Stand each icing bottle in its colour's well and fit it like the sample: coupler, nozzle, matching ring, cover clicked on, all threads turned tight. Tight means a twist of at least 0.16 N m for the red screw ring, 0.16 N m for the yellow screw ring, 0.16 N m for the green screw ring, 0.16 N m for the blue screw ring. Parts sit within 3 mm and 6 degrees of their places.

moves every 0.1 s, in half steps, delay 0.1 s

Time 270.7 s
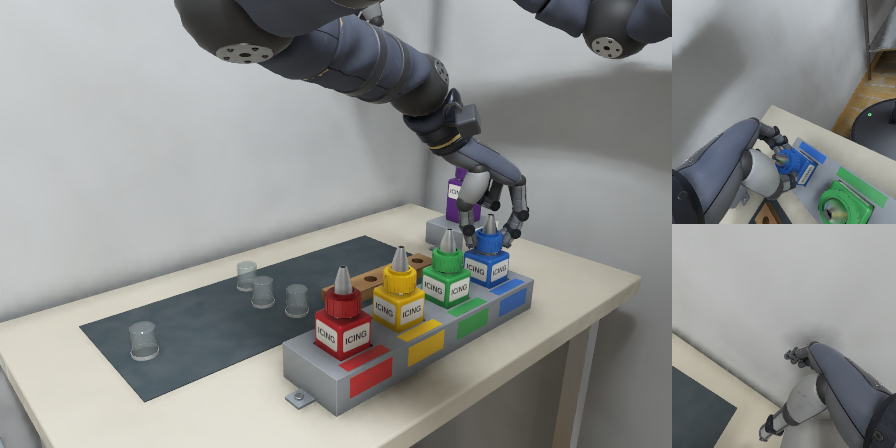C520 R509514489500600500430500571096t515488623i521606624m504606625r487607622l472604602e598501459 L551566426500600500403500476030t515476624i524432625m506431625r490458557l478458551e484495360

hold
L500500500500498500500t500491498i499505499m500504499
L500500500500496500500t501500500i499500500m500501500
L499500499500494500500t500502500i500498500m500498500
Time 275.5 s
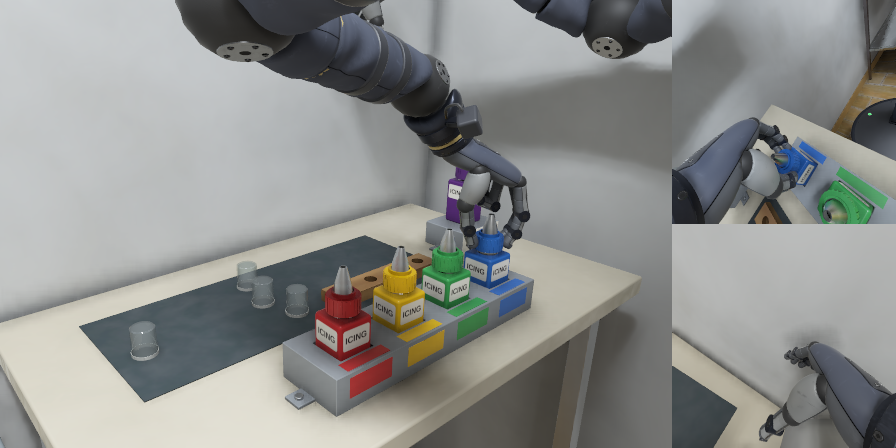C520 R509514489500600500430500571096t515488623i521606624m504606625r487607622l472604602e598501459 L551567426500600500403500475030t515476624i524431625m506430625r490458557l478459551e484495361

Lt500497500i500501500m500502500
L500500500500496500500t500501500i501500500m500499500r500501501l500501501
L500500500500494500500t500502500i501498500m500498500
L499500499500488500500t500503500i500497500m500497500
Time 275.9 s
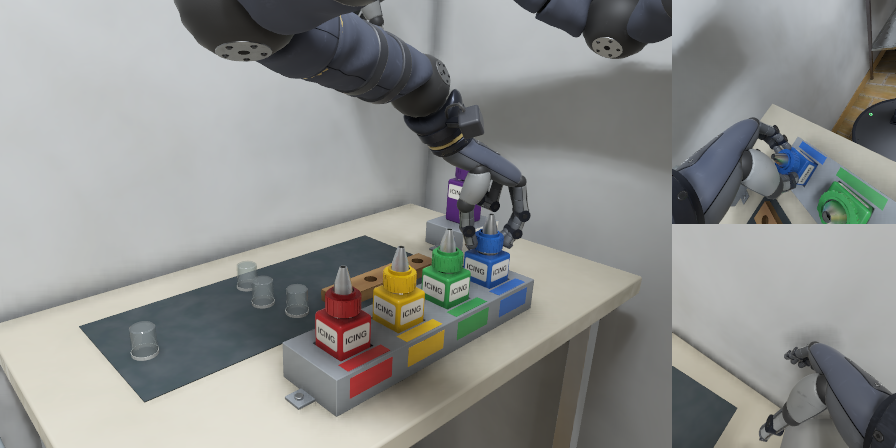C520 R509514489500600500430500571096t515488623i521606624m504606625r487607622l472604602e598501459 L551567426500600500404500473033t515477625i524430625m506429626r490459557l478459551e484495361

L499500499500468500500t500504500i500496500m500496500
L500500500501450501500t500505500i500495500m500495500r500500502l501501503
L501500499501444501500i500497500m500497500r500499504
L501498499500444500500t500502500r500500505
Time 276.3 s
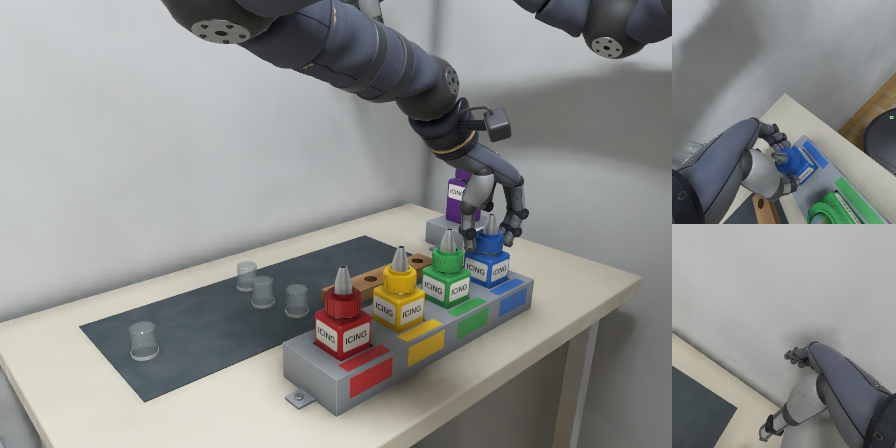C520 R509514489500600500430500571096t515488623i521606624m504606625r487607622l472604602e598501459 L551567426499600500414499448042t515482625i524425625m506424626r490459558l478460553e481491359

L503498497499442499500l500501505e492518483
L504500499499438499500e497566465
L501502501500426500500r500500502e510602455
L499500501501412501500r500500502l501500502
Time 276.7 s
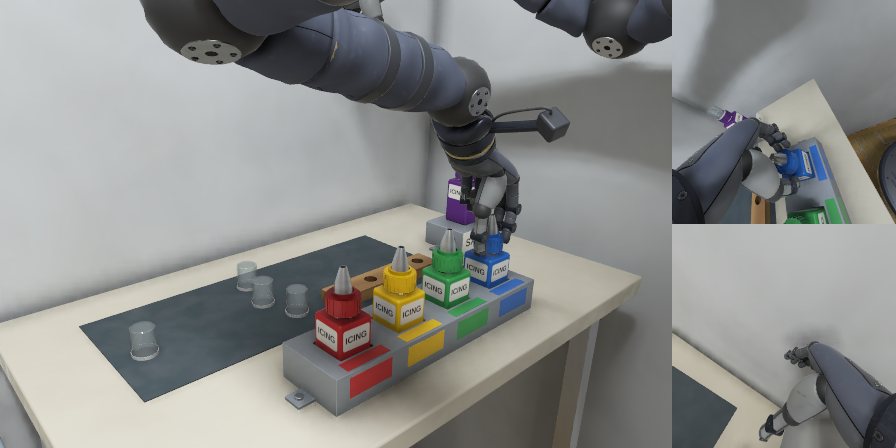C520 R509514489500600500430500571096t515488623i521606624m504606625r487607622l472604602e598501459 L551567425500600499445499416044t515483625i524424625m506423626r490459563l478461558e480495355

L499498501501400501500r500500502
L501498504501394501500r500500502
L503500503501392501500
L501500501500392503500r500501501e588556533
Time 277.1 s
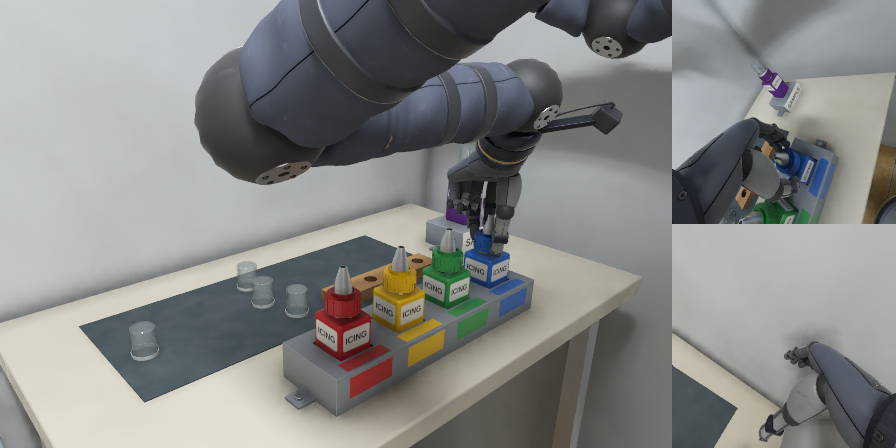C520 R509513489500600500430500571096t515488623i521606624m504606625r487607622l472604602e598501459 L551567426500600500517499401044t515483625i524424625m506423626r490459565l479461560e489515351

L500500500500392503500e593540541
L500500500500398503500e591526544
L501500499499434501500
L503500500499474501500
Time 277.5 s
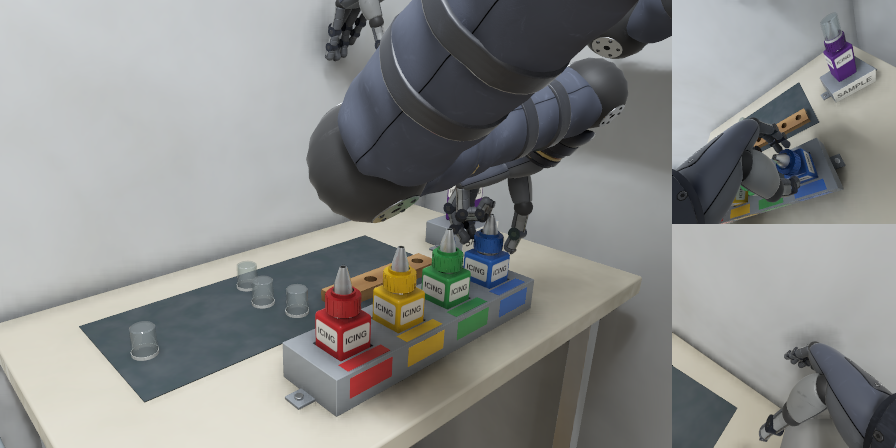C520 R509514489500600500430500571096t515488623i521606624m504606625r487607622l472604602e598501459 L551566426500600500580500440044t515483625i524424625m506423626r490460566l479461560e507525358

hold
hold
L499500499499504501500t500496500i500503501m500504500
Lt500494500i500504501m500506500
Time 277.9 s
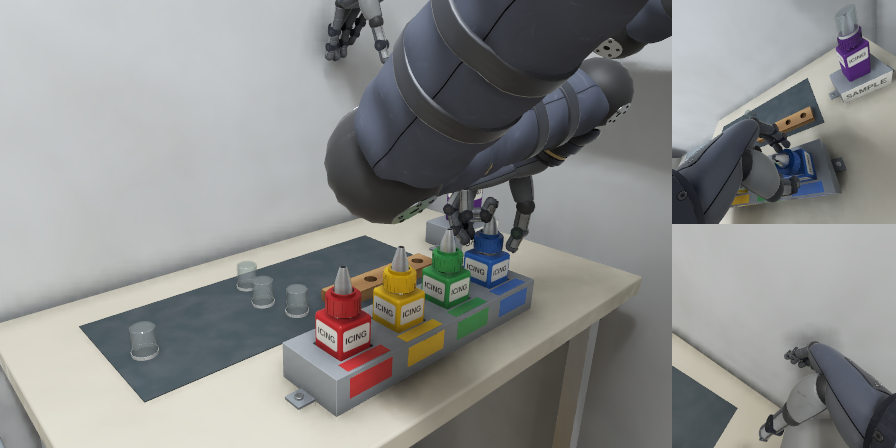C520 R509514489500600500430500571096t515488623i521606624m504606625r487607622l472604602e598501459 L551566426500600500583500444044t515483625i524424625m506424626r490460566l479461560e511526360

L500500500500502500500i500505500
L500500500500502500500t500495500i500507500m500506500
L500500500500506500500t500496500i500507500m500506500
L500500500500514500500t500500499i500503500m500501500
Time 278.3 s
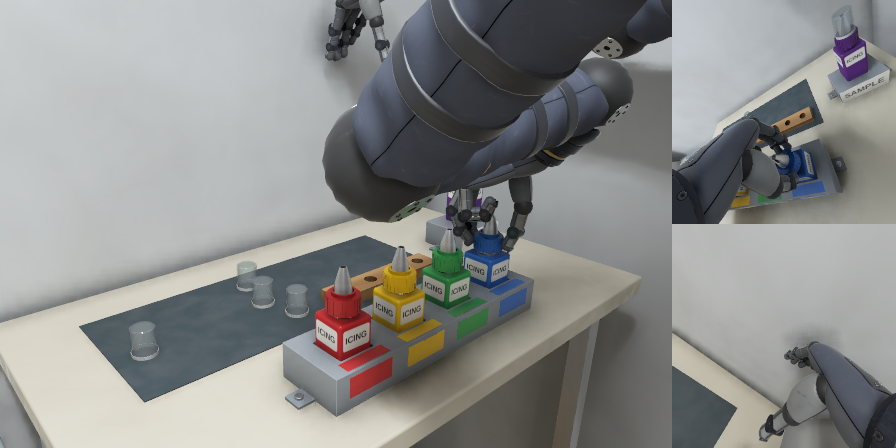C520 R509514489500600500430500571096t515488623i521606624m504606625r487607622l472604602e598501459 L551566426499600500582500442033t515478625i524430626m506430626r490460566l479461560e510525360

L501500499500548500500t500492498i499503498m500503498l500500499
L501500499499584499500t501484496i499505498m500505497r500500497l500500498e419466475
L499500499499600499500t501480495i498509497m500509496l501500497
L497500497501602499500m500509497r500500497e413446469
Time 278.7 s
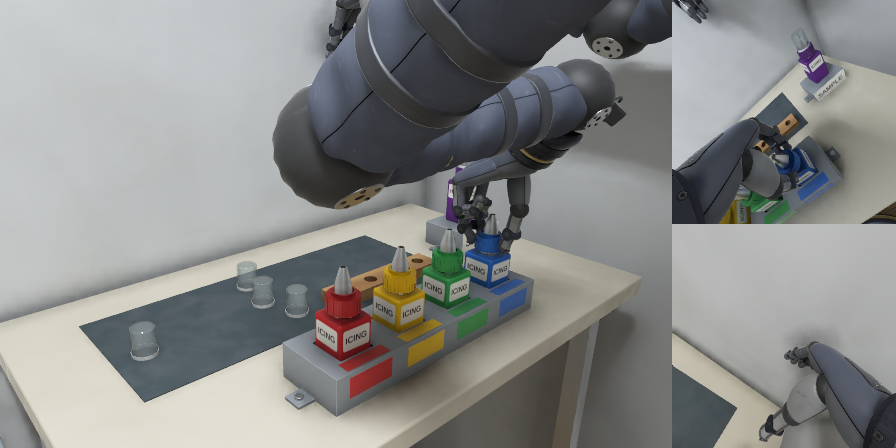C520 R509514489500600500430500571096t515488623i521606624m504606625r487607622l472604602e598501459 L551567426499600499549500413030t516476624i524431625m506431625r490460564l479461558e501522357

L500500497501602499500r500500497l501499497
L499500499499602499500i499510498r500500497
L499500499499600499500t500483496r500500497l500500498e448420500
L499500499499594499500r500500497l500500498
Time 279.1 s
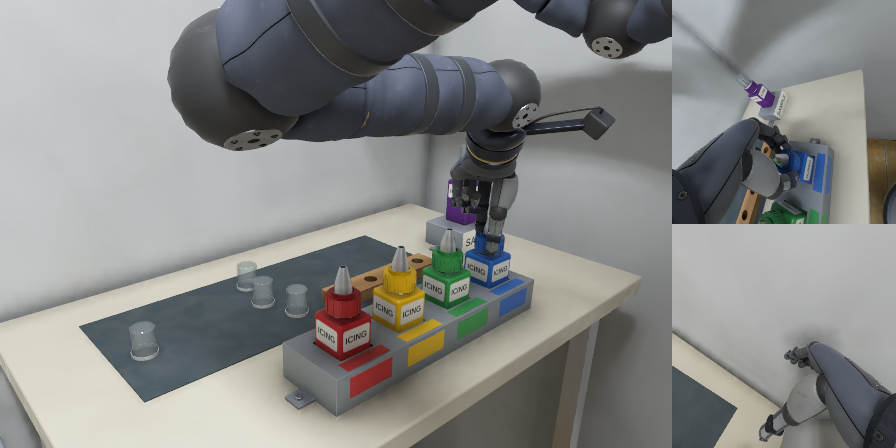C520 R509514489500600500430500571096t515488623i521606624m504606625r487607622l472604602e598501459 L551567426499600499475499403030t516475624i524431625m506431625r490460561l479460555e484509352

L499500499499582499500
L497500500500570497500t499483496r500499498l500499498
L497500500501562499500
L499500501500558500500
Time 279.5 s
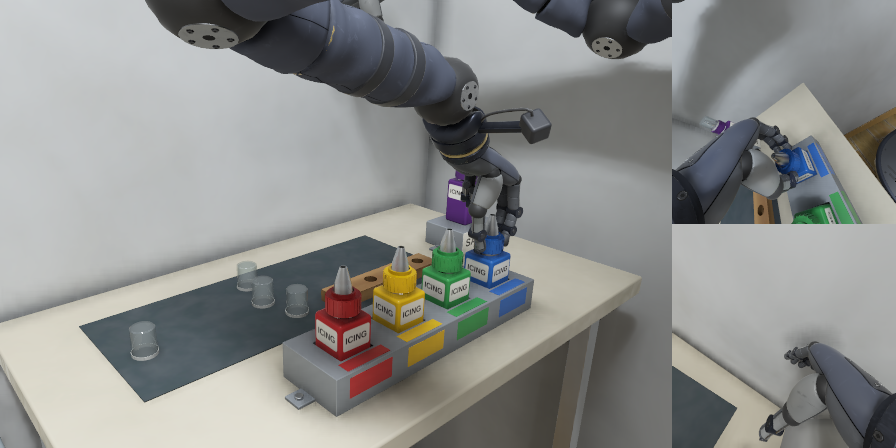C520 R509514489500600500430500571096t515488623i521606624m504606625r487607622l472604602e598501459 L551567426499600500425500434030t516476624i524431625m506431625r491460558l479460553e480492357

L499500501499562501500r499499499l500499499e518536505
L499500501500566500500
L499500499500544497500
Lr500499499l500499499
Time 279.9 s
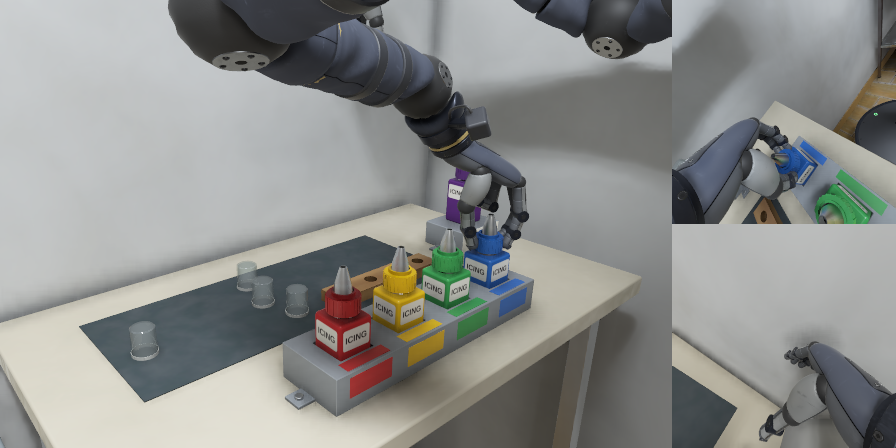C520 R509514489500600500430500571096t515488623i521606624m504606625r487607622l472604602e598501459 L551567426500600501404500472030t515476624i524432625m506431625r490459557l478459552e483496359

hold
hold
Lt500491498i499505499m500504499
L500500500500498500500t501500500i500500501m500501500r500501501l500501501
L500500500500494500500t500502500i500498500m500499500
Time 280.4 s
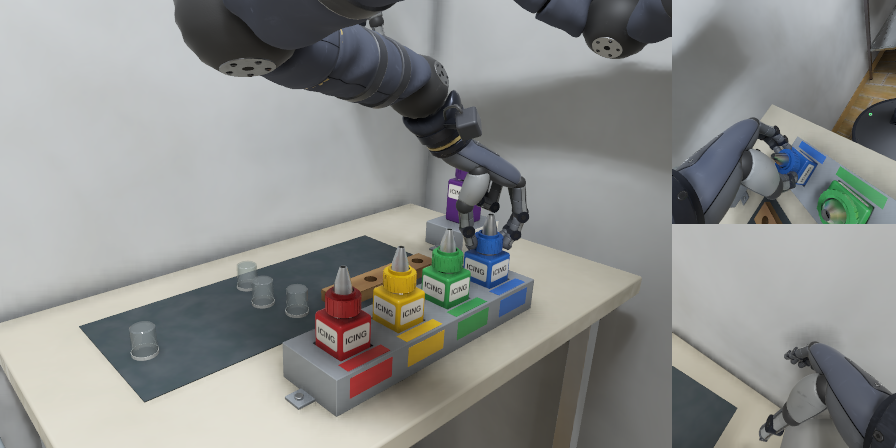C520 R509514489500600500430500571096t515488623i521606624m504606625r487607622l472604602e598501459 L551567426500600501403501475030t515476624i524431626m506431625r490458556l478458551e484497359

L500500500500488500500t500503500i500497500m500497500
L500500497500468503500t500503500i500496500m500496500
L500500497500450503500t500505500i500494500m500494500r500500502l501500501
L500498500500442500500r500500504l500500503
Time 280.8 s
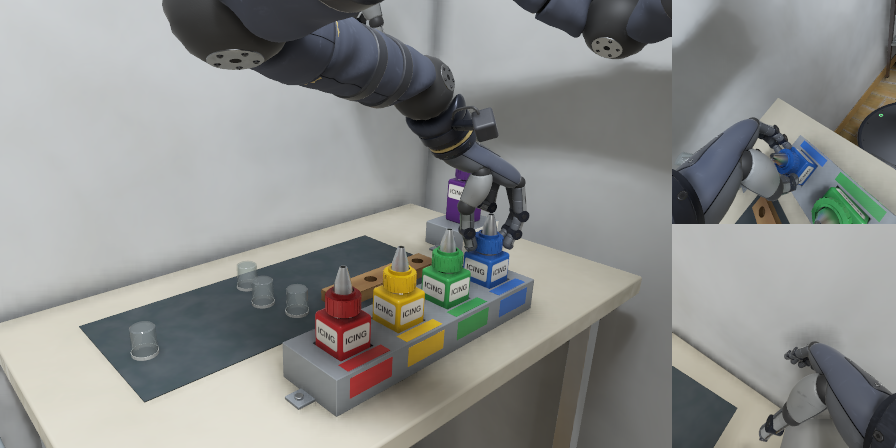C520 R509514489500600500430500571096t515488623i521606624m504606625r487607622l472604602e598501459 L551567426499600500409499458037t515479624i524427626m506427625r490459557l478459552e483496358

L501498499501442499500i499497499m500498500l500501503
L503500497501440499500t500501500r500499504e492526477
L503500500499434499500m501500500r500500504l500500502
L501500501500422500500r500499503l501502503
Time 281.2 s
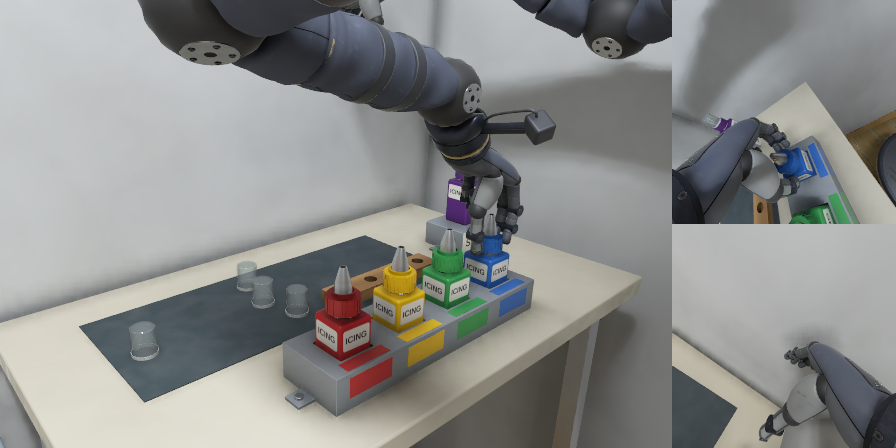C520 R509514489500600500430500571096t515488623i521606624m504606625r487607622l472604602e598501459 L551567425500600500436500423044t515483624i524424625m506424625r490459562l478460555e479495355

L499498501501412501500r500500502l501501503
L500500503501402501500r500500502l501501503
L500500503501396501500
L501500501500394500500r500501501
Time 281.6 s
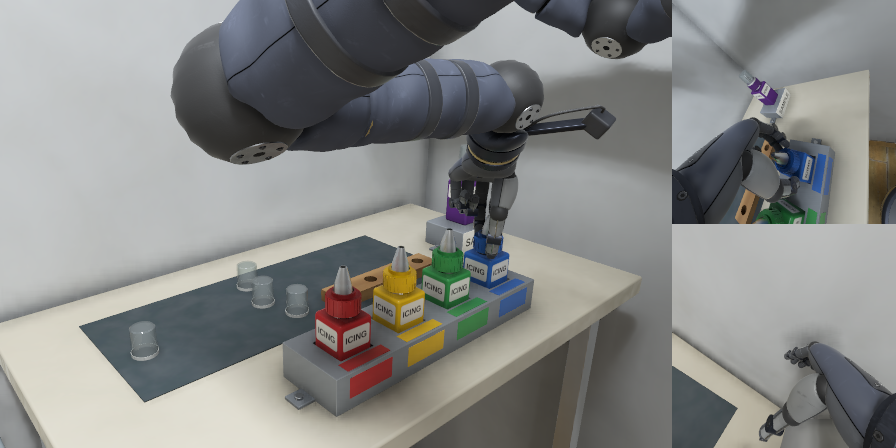C520 R509513489500600500430500571096t515488623i521606624m504606625r487607622l472604602e598501459 L551567426500600500499500400045t515483624i523424625m507424625r490459565l479461559e485511351

L501500501499394501500e588554533
L501500501499394501500e593538541
L501500501500400503500e591526544
L501500499500434503500
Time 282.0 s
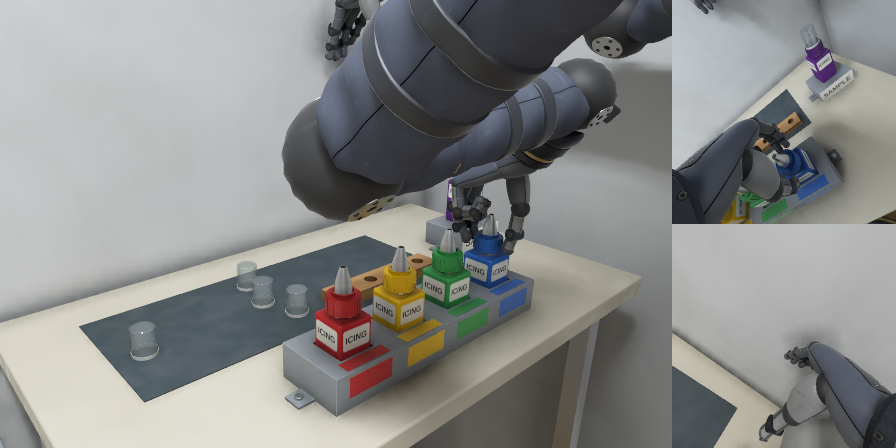C520 R509514489500600500430500571096t515488623i521606624m504606625r487607622l472604602e598501459 L551567426501600500570499429045t515483624i523424625m507424625r490460566l479461559e503524356

L501500499
L500502497499496501500
hold
L500500500t500496500i500503500m500504500
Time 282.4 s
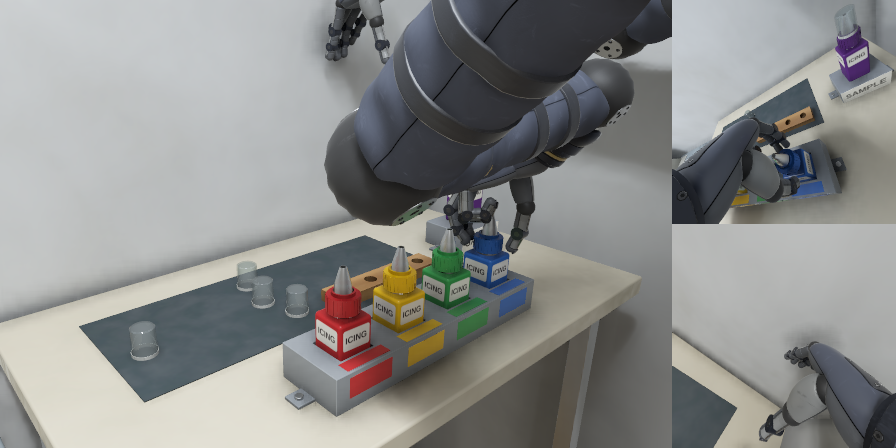C520 R509514489500600500430500571096t515488623i521606624m504606625r487607622l472604602e598501459 L551567426500600500583500444045t515483624i523424625m507424625r490460566l479461559e511526359

L501500501499502501500t500495500i500504500m500505500
L501500501500504500500t500495500i500504500m500505500
Lt500496500i500504500m500505500
Lt500496500i500504500m500502500
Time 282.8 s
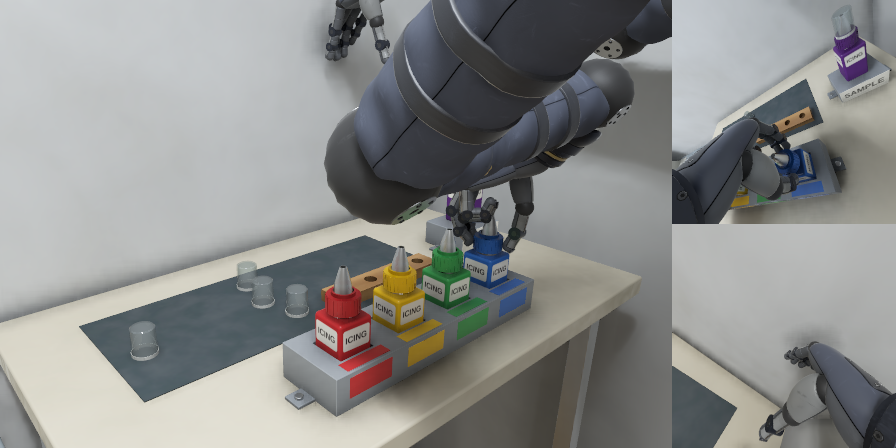C520 R509514489500600500430500571096t515488623i521606624m504606625r487607622l472604602e598501459 L551567426500600500582500443036t515478624i523427625m507428625r490460566l479461559e511526359

L499500499499504499500t500496500i500504500m499500500
L501500499500508500500t500499499i500499500m500501499
L501500499499518501500t500492498i500503499m500506498r500500499l500500499
L500500500499528501500t501484496i499507498m500509497r500500497l500500498
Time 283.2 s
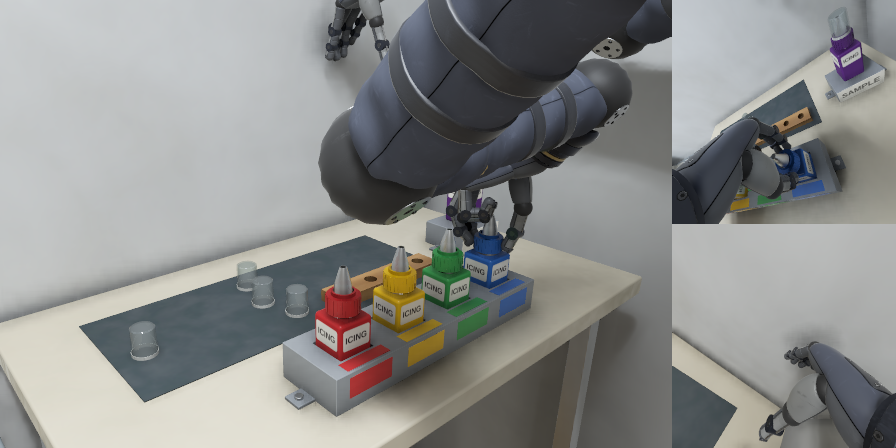C520 R509514489500600500430500571096t515488623i521606624m504606625r487607622l472604602e598501459 L551567426500600500579500439034t515477624i524429625m506429625r490460566l479461559e510526359

L499500499500534500500t501480495i499509498m500510497l501500497e465484492
L499498499501534499500r500500497
L499498499500534500500t501480494i499509498m500510497r500500497l501499497
L500498500500538500500i499510498
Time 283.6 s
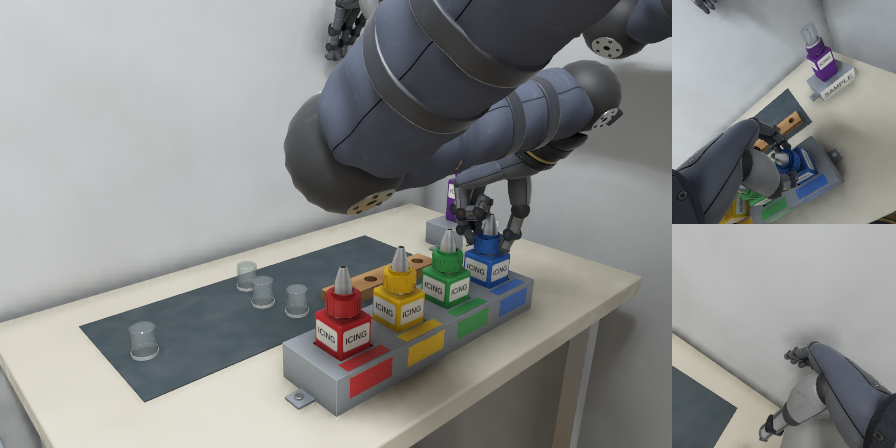C520 R509514489500600500430500571096t515488623i521606624m504606625r487607622l472604602e598501459 L551567426499600500562500421030t516475624i524430625m506431625r490460562l479461556e503523357

L500500500499560499500t500480494m499511497r500500497l500500498e445470480
L500500500499586499500t500480494m499511496r500500497l500500498
L499500499500598500500e424442475
L499500499501602499500
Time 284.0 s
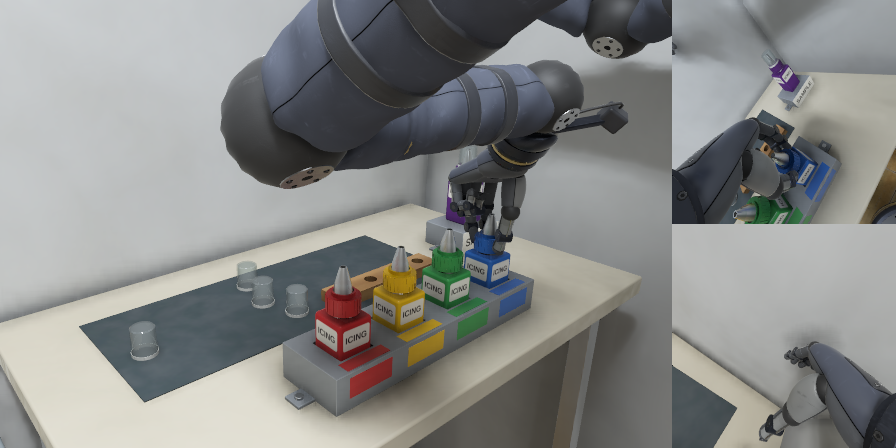C520 R509513489500600500430500571096t515488623i521606624m504606625r487607622l472604602e598501459 L551567426499600499515500401030t516475624i524430625m506431625r490460559l479461553e492517353

L499500499499600499500r500499498l500499498
L500500497499596499500e461410517
L500500497499584499500
L499500499499572499500t497480495m501510497r499499499l500499499
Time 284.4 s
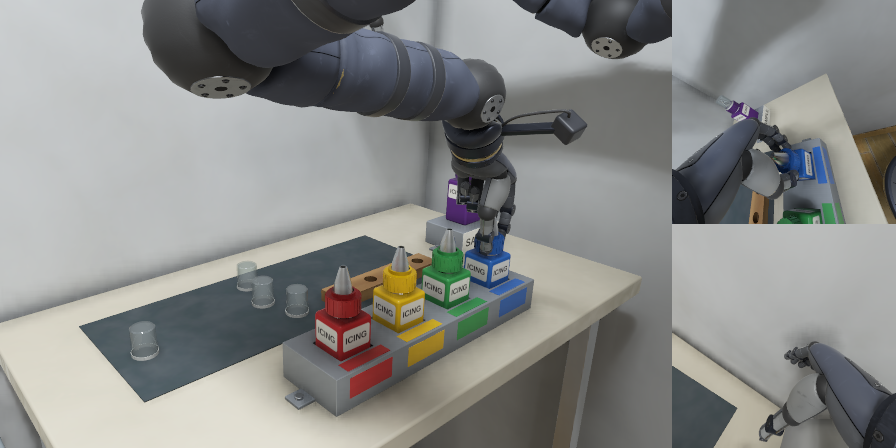C520 R509514489500600500430500571096t515488623i521606624m504606625r487607622l472604602e598501459 L551567426498600500445499416029t518474624i524430625m505431625r491459557l479460551e481500353

L500500500500564497500
L501500499499560499500t493481494i499511497r499499499e511496514
L500500497499564501500
L502500496500568500500t490481494r500499499
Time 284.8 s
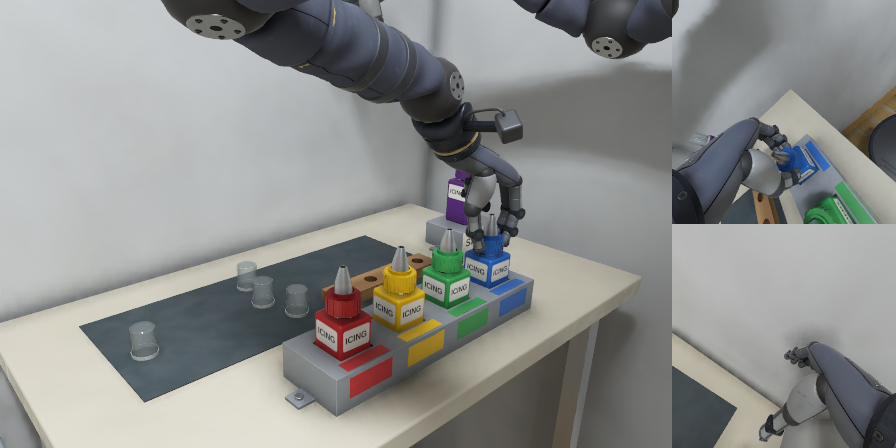C520 R509514489500600500430500571096t515488623i521606624m504606625r487607622l472604602e598501459 L551567426499600500414499450028t522474624i524429625m505432625r490458556l478459551e481491359

L500500497500548497500
L499498499t486482494
L499498499500506500500
Lt484482494m501510496
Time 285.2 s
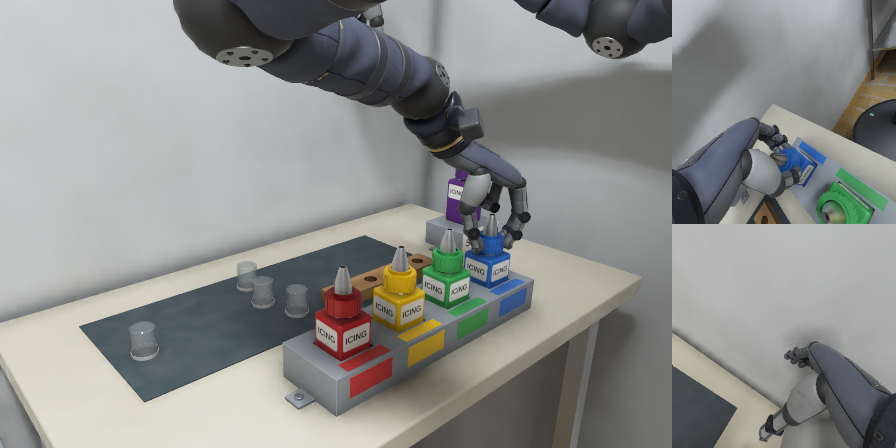C520 R509514489500600500430500571096t515488623i521606624m504606625r487607622l472604602e598501459 L551567426500600501404501474027t524473624i524431625m505431625r490457556l478459551e484496360

Lt490486496i499508498m501509497
Lt495495499i500503500m501503499
Lt500501500i500499500m500499500
Lt499502500i500498500m500498500
Lt499503500i500497500m500497500
Lt499503500i500497500m500497500
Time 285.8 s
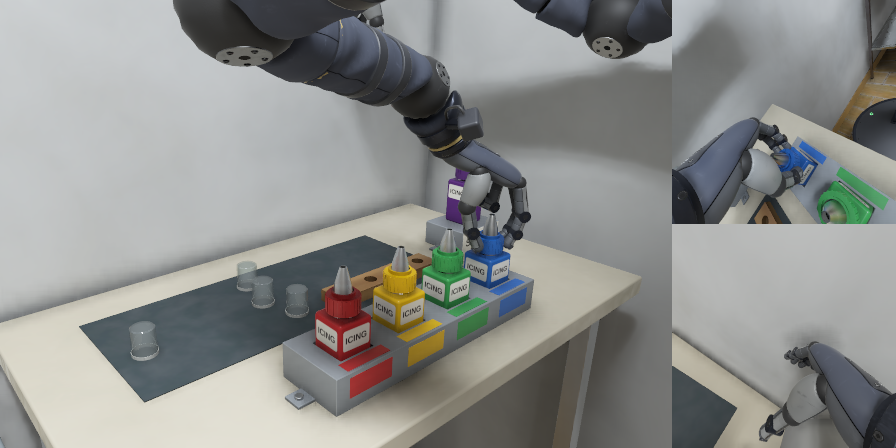C520 R509514489500600500430500571096t515488623i521606624m504606625r487607622l472604602e598501459 L551567426500600501403500474030t525474624i524429625m504430625r490457556l478459551e484496360

Lt499503500
Li500499500
Lt496503500i500501500m501499500r500500503l500500502
Lt494503501i500501500r500501503l500501503
Lt493502501i500500501m501499500r500502507l501502506
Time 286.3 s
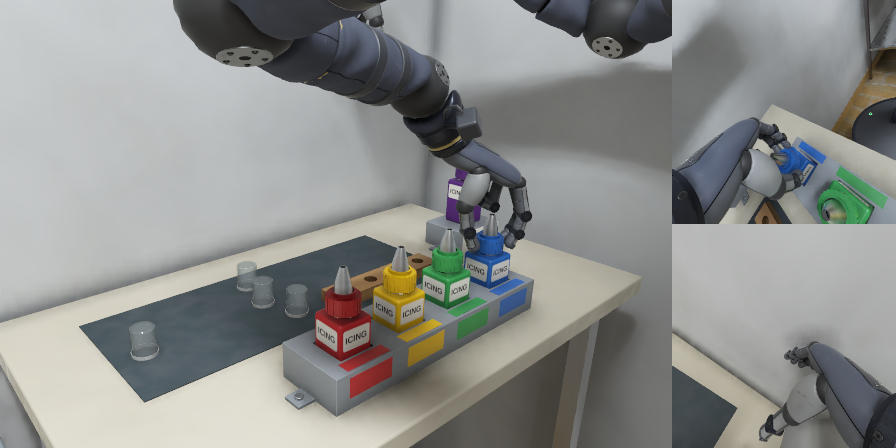C520 R509514489500600500430500571096t515488623i521606624m504606625r487607622l472604602e598501459 L551567426500600501403500475037t523478624i524426625m505426625r490458556l478459551e484496360

Lr500501504l500501503
Lt497501500i500499500m501500500r500501503
Lt498502500i500498500m501498500r500500502l500500502
hold
L500500500500496500500t499502500i500498500r500500502
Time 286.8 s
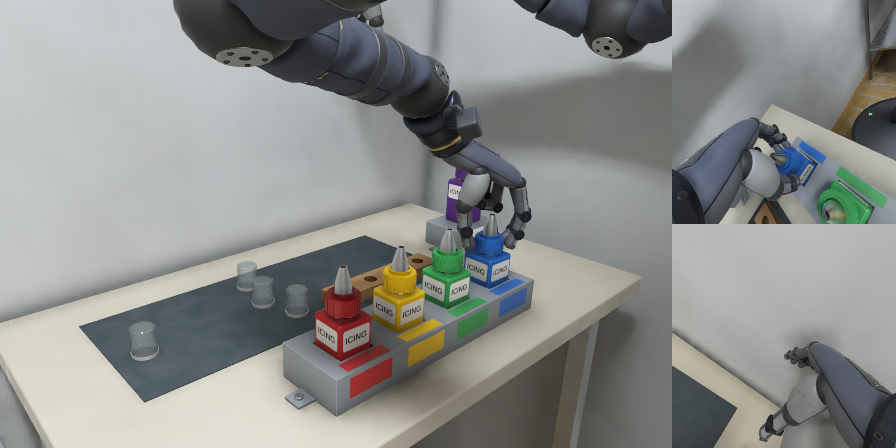C520 R509514489500600500430500571096t515488623i521606624m504606625r487607622l472604602e598501459 L551567426500600501403500475040t516481625i524426626m506425626r490459562l478460556e484496360

L500500500500494500500r500500502l501500502
L500500500500490500500r500500502
L500500500500476500500e489482497
L500500500499460501500l500501501
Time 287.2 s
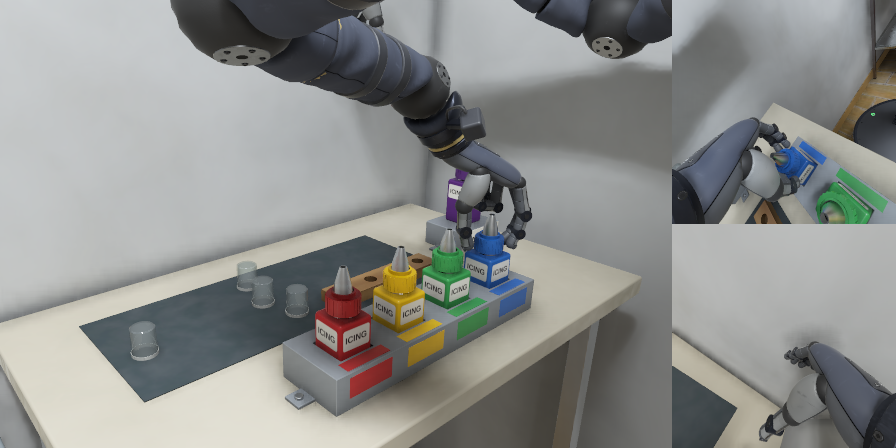C520 R509514489500600500430500571096t515488623i521606624m504606625r487607622l472604602e598501459 L551567426500600501404500471044t515483625i524424626m506424626r490459565l479460559e484495360

L500500500500454500500
L501500499500452500500
L500498497500454500500
L501498499500458500500
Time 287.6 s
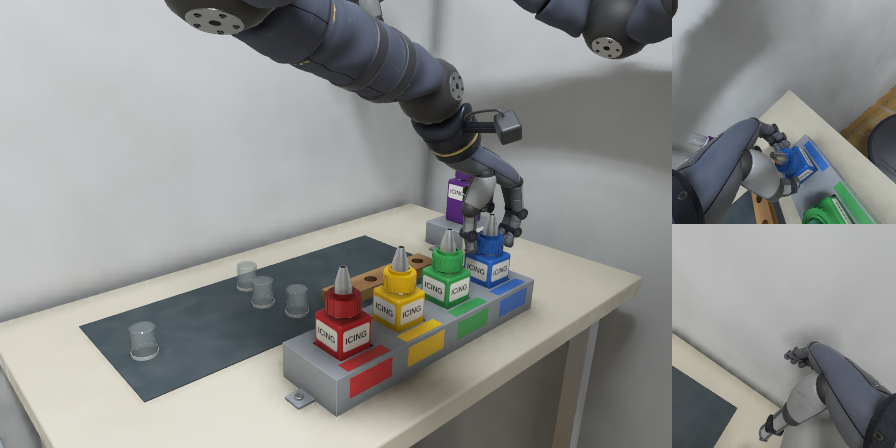C520 R509514489500600500430500571096t515488623i521606624m504606625r487607622l472604602e598501459 L551567426499600500419500442044t515483625i524424626m506424626r490459566l478461559e481489359

L500500500500474500500
L501500501500490500500
L500500500
hold
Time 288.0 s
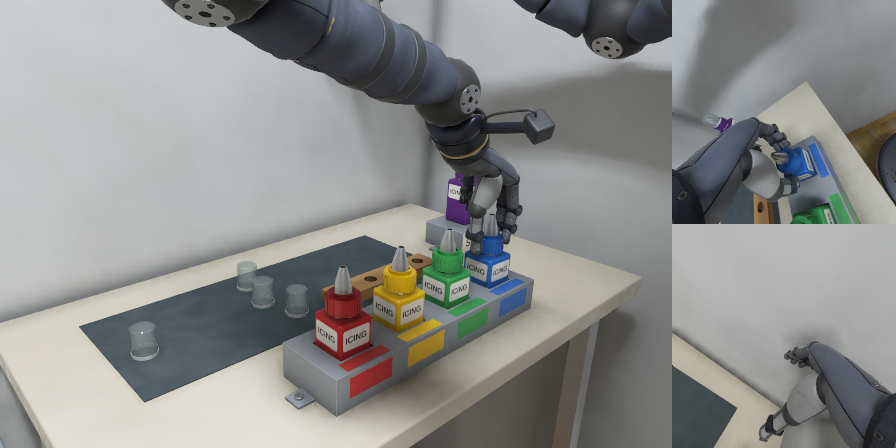C520 R509513489500600500430500571096t515488623i521606624m504606625r487607622l472604602e598501459 L551567426499600500432500427044t515483625i524424626m506424626r490459566l478461560e480489358

Lt500496500i500504500m500504500
L500500500500502500500t500494500i500506500m500506500
hold
L500500500500502500500t500495500i500506500m500506500
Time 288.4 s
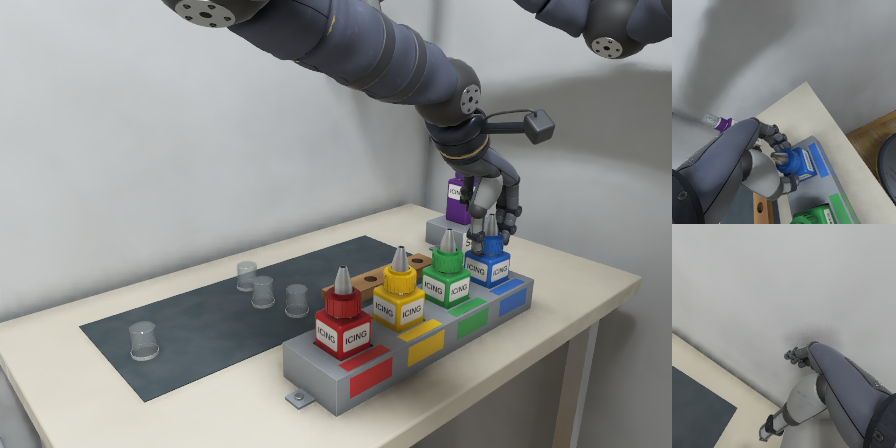C520 R509514489500600500430500571096t515488623i521606624m504606625r487607622l472604602e598501459 L551567426499600500431500427036t515479625i524428626m506428626r490459566l478461560e480489358

Lt500495500i500506500m500500499
L500500500500504500500t500499499i500501499m500501499
L500500497500508500500t500491498i499504499m500505499r500500499l501499499
L499500499500518500500t501484496i498508498m500509498r500500497l501500497
